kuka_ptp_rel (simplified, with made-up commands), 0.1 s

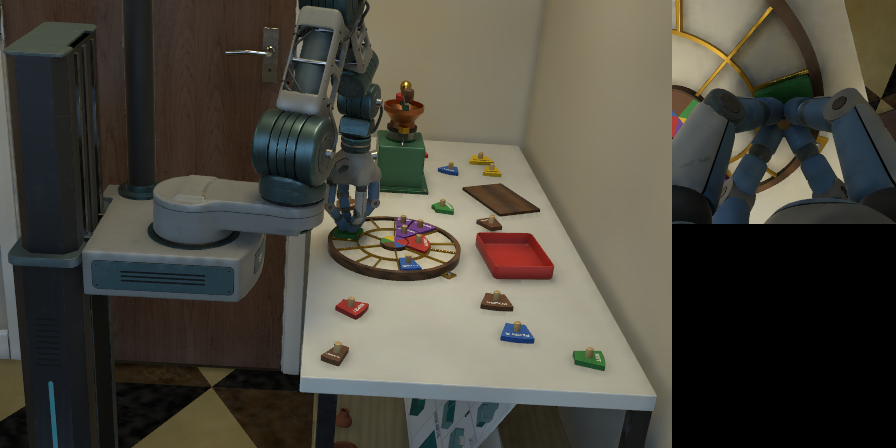R joints 5 -75 24 124 -1 31 -40, 338 289 43, 0 2 -100, -34 94 2, 7, tips 0 -12 157, 13 0 157, 0 13 158, -13 0 157. Torso joints 591. Base. Camera 261 -1421 783, 3 92 -40, 100 0 6

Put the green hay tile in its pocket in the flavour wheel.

PTP_REL {A1 0.06, A2 -0.03, A3 0.08, A4 0.13, A5 0.00, A6 -0.21, A7 -0.04}
GRIP(0.0)
